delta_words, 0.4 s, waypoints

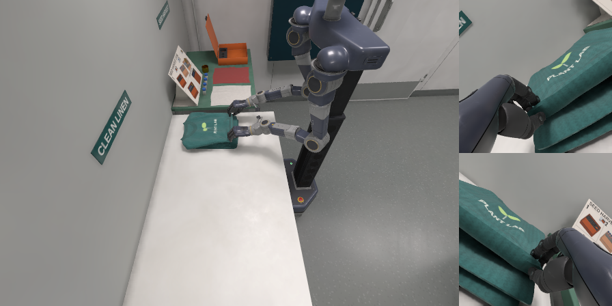R -31 966 1114, -53 85 -5, -85 -53 -7, 2, tips 14 43 122, 23 60 126, 3 61 127, -13 53 122, -28 54 110. L -31 966 898, -52 85 5, 85 53 -7, 1, tips 20 -44 122, 22 -61 126, 3 -59 125, -12 -53 121, -27 -55 109. Base. Camera 1030, -4 78 62, 100 5 0

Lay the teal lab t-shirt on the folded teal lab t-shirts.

R right 11 down 7 tipleft 1 close 2t504524488i497483493m501488494r500500499l500500500 L right 11 down 6 tipleft 1 close 1t500478488i498520492m501508496r500500500l500500500 B500500500
